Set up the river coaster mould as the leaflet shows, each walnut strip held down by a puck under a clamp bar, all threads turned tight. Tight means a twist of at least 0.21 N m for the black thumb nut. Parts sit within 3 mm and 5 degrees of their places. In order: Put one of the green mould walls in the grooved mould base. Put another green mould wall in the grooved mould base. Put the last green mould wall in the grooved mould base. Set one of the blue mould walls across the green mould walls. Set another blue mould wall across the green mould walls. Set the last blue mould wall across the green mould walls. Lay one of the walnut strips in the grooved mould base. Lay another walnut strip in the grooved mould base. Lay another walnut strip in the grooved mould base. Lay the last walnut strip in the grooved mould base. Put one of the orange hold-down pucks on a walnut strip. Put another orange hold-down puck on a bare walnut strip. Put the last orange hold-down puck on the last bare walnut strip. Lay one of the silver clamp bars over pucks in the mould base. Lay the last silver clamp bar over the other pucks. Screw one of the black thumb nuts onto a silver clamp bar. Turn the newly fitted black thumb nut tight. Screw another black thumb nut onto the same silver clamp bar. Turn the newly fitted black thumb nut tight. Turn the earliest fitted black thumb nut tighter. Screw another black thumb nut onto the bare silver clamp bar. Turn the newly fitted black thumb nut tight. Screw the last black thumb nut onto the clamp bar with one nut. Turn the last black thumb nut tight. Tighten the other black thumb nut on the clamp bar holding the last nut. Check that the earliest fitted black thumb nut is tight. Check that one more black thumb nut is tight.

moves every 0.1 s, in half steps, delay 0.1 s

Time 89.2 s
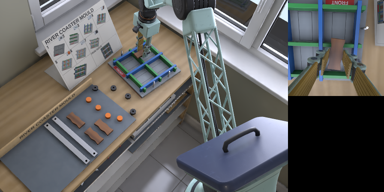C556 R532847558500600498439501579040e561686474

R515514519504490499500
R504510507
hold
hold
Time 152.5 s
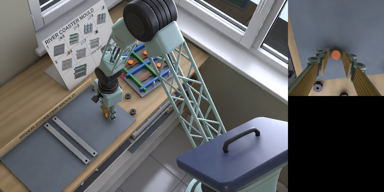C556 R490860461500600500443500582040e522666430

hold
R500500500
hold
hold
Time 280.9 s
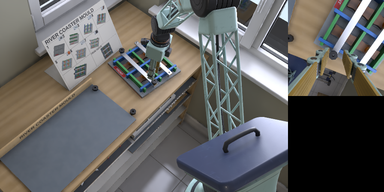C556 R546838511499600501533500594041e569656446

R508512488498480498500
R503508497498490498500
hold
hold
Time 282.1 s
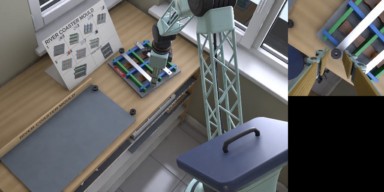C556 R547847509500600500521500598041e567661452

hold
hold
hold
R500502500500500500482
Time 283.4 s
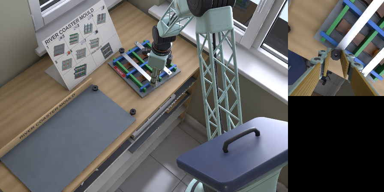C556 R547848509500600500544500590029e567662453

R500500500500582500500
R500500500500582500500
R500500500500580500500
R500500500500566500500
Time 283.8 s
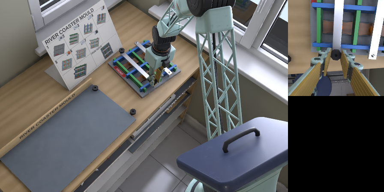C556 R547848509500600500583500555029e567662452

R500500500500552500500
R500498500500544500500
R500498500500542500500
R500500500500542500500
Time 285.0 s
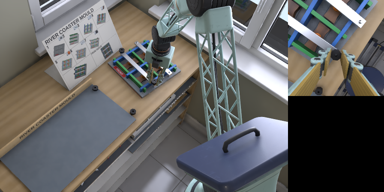C556 R547848509500600500594500467029e567662452

R500498500500520500500
R500498500500538500500
R500498500500546500500
R500500500500542500500
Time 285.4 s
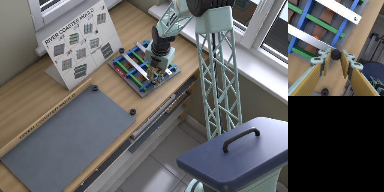C556 R547848509500600500585500447029e567662453

R500500500500526500500
hold
R500498500500504500500
hold
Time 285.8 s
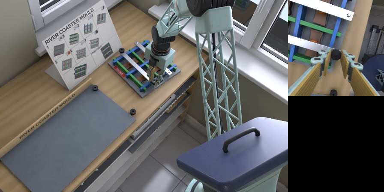C556 R547848509500600500578500438029e567662452

hold
hold
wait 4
R500496500500518500500
R500496500500538500500
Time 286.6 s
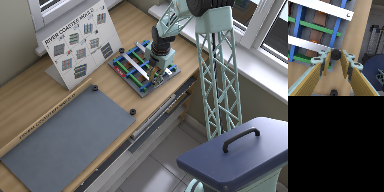C556 R547848509500600500575500434029e567662452

R500496500500546500500
R500496500500544500500
R500496500500528500500
hold
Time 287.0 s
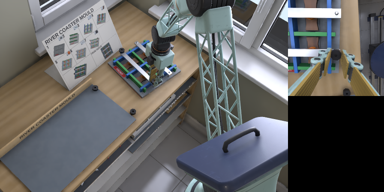C556 R547848509500600500555500417029e567662453

hold
hold
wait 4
R500494500500520500500
R500494500500538500500
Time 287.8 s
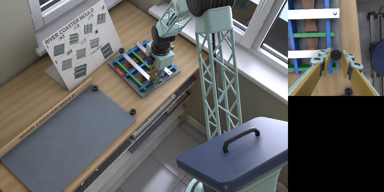C556 R547848509500600500550500414029e567662453

R500494500500546500500
R500494500500544500500
R500494500500530500500
hold
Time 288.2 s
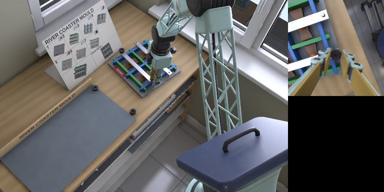C556 R547848509500600500525500403029e567662453

hold
R500494500500520500500
R500494500500540500500
R500496500500548500500
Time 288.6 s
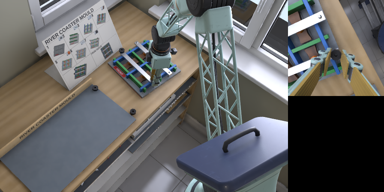C556 R547848509500600500512500401029e567662453

R500496500500544500500
R502496500500530500500
R502496500
hold
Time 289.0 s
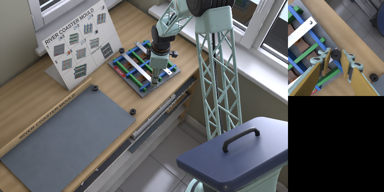C556 R547848509500600500492500400030e567662453

R500496500500504500500
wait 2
R502496500500504500506
hold
R500496500500500500500
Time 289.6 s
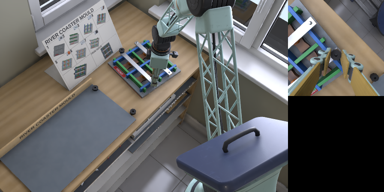C556 R547848509500600500491500400030e567662453

R500496500500484500500
R500496500500466500500
R500496500500458500500
R500498500500460500500
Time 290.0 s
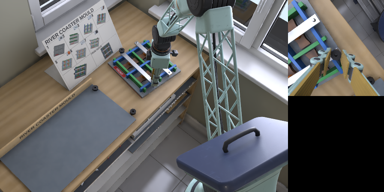C556 R547848509500600500507500400030e567662453

R502498500502474500500
R500498500502488500500
R500498500
hold
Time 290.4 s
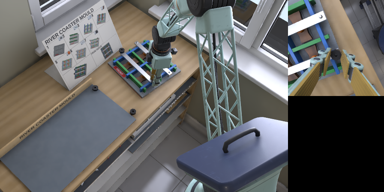C556 R547848509500600501522500402030e567662452

R500498500500498500511
hold
hold
hold
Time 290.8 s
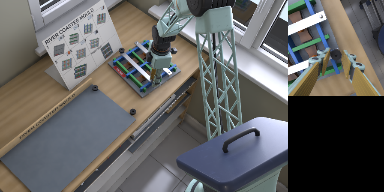C556 R547848509500600500522500403041e567662452

hold
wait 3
R500504498
hold
hold
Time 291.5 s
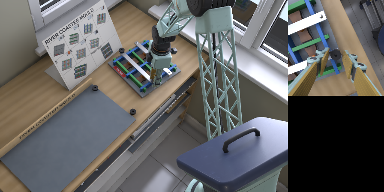C556 R547848509500600500523500403042e567662452

hold
R500484500
R497470497
R484462475500494500500
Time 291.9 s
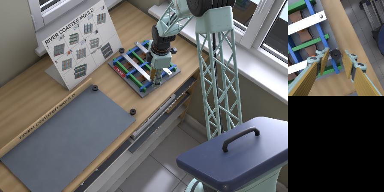C556 R547845508500600500523500403042e567660450

R467468452500486500500
R451480427500480500500
R444492414498478500500
R438502407498476500500
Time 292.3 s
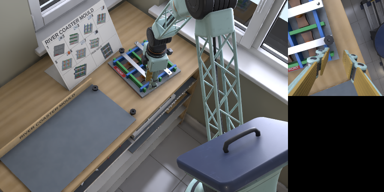C556 R538841494500600501535501406042e562654440

R438504407498476500500
R440512409496478501500
R447524418496480501500
R459536437496482501500
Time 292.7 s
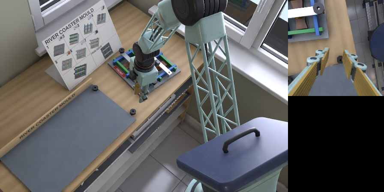C556 R525843476501600502550501413042e551652432

R471542455497484503500
R484542475497490503500
R492532490497494503500
R498518498
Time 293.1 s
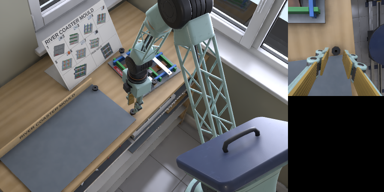C556 R521851469501600501557500418042e545656434

hold
hold
hold
R500510500500498500500
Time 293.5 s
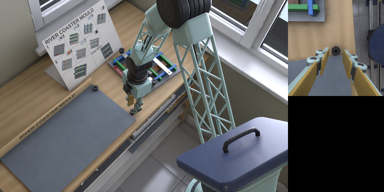C556 R521852469500600500557500418042e545657435

R500522500
R500532500
R500536500
R500530500
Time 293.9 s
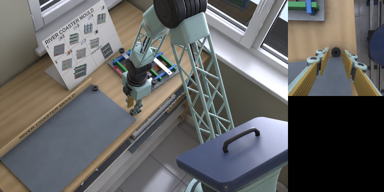C556 R521858469500600500558500419042e542661439

R500522500
hold
hold
hold
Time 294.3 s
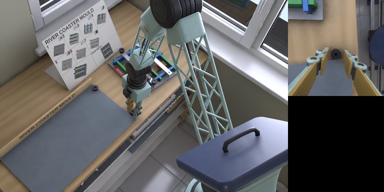C556 R521861469500600500558500419042e541663441

hold
hold
R500500500500500500460
hold
hold
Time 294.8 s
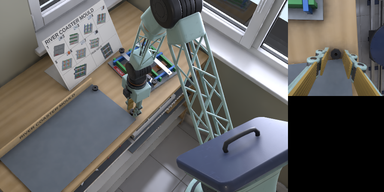C556 R521861469500600500558500419039e541663441

hold
hold
hold
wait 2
R500486500
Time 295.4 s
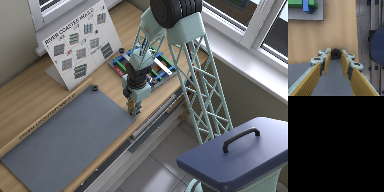C556 R521861469500600500558500419029e541663441

R500468502
R508444508500502500500
R517430521500504500500
R534426540498506500500
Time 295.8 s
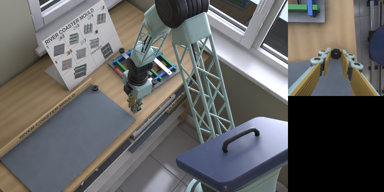C556 R523850471500600501557501418029e547656435

R546436559498506498500
R560454575498506498500
R566470582500506498500
R568484585
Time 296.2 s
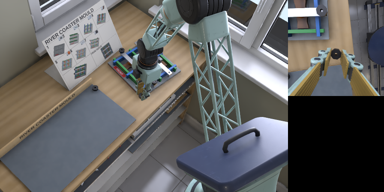C556 R532840483499600499554500416029e557651434

R568492585503504497500
R570498585503506497500
R571500587503506497500
R571502587503506497500
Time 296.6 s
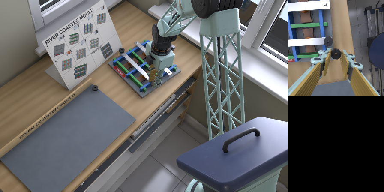C556 R546838501498600499551500414029e568653442

R568502585503506495500
R565504580
R560506575503504497500
R553512562503504497500
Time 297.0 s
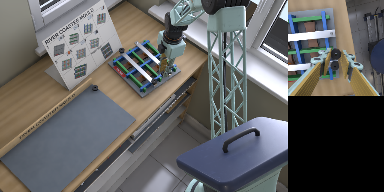C556 R562838520499600498548499412029e579659453

R542518548503504497500
R524524532
R512520516
R505514505
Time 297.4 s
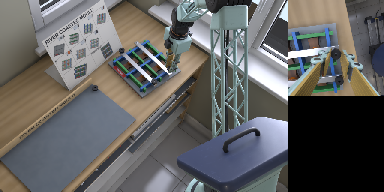C556 R567842527500600499546499411029e582663458

hold
R500500500
hold
hold
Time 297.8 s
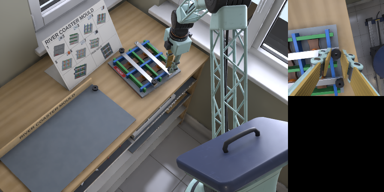C556 R568843528500600500546500411029e581663458

R500504500
R498508500
R498510500
R500510500
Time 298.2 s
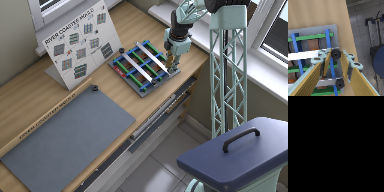C556 R568844528500600500546500411029e581664459

R500508500500500502500
R500508500
R500504500
R500502500
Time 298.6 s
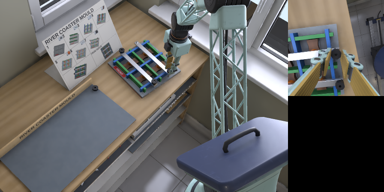C556 R568845528500600500546500411029e581665460

hold
hold
R500502500500534500500
R500502500500568500500
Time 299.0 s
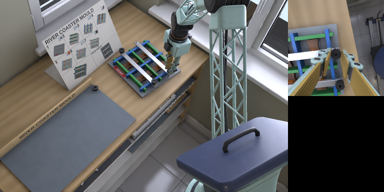C556 R568845528500600500544500410029e581665460

R500502500500582500500
R500502500500584500500
R500502500500584500500
R500502500500582500500
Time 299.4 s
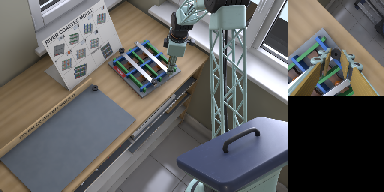C556 R568845528500600500477500403029e581665460

R500502500500582500500
R500502500500584500500
R500502500500584500500
R500502500500582500500
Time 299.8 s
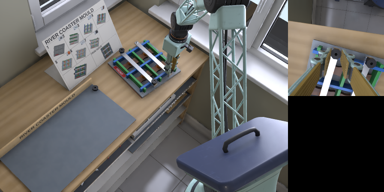C556 R568846528500600500425500434029e581665460

R500502500500564500500
R500502500500532500500
hold
hold
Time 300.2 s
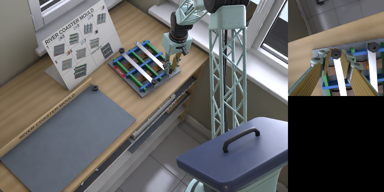C556 R568846528500600500409500459029e581665460

R500502500500498500510
R500502500500498500509
hold
hold
R500500500500494500500
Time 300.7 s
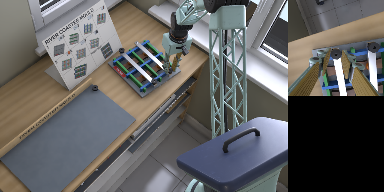C556 R568846528500600500409500458038e581665460

R500500500500466500500
R500500500500434500500
R500500500500420500500
R500500500500418500500
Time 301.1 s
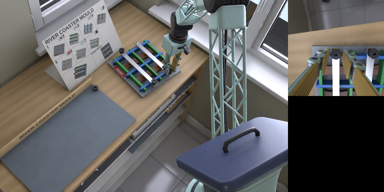C556 R568846528500600500427500432038e581665460

R500500500500416500500
R500500500500416500500
R500500500500418500500
R500500498500418500500
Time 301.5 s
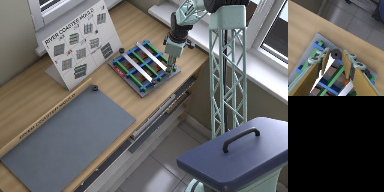C556 R568846528500600500473500404038e581665460

R500500498500418500500
R500500500500418500500
R500500500500418500500
R500500500500416500500
